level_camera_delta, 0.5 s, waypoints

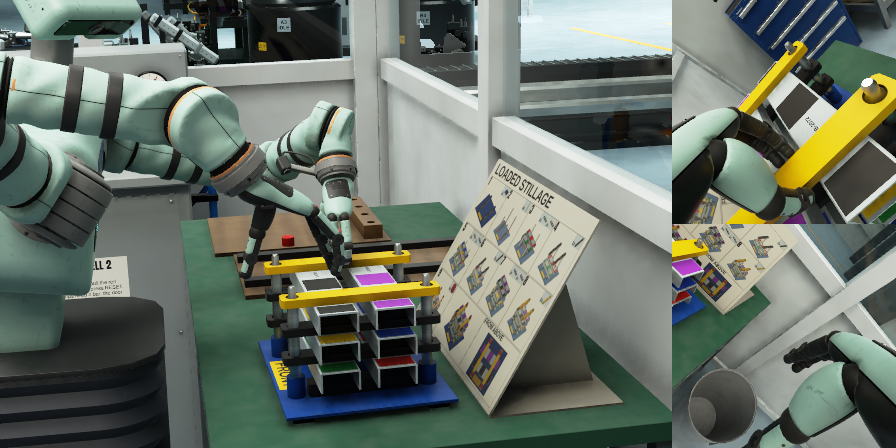R -64 369 1201, -1 100 0, 99 1 17, 81, tips 13 -10 103, 18 89 104, 3 90 105. L -15 483 1628, 0 100 1, -18 -1 98, 32, tips 13 -17 104, 17 -61 105, 3 -62 105. Base. Camera 648, -1 26 97, 100 3 0

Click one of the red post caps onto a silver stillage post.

R500500500500500500500 L485457585500476500503t500502500i500499500m500498500 B500500500
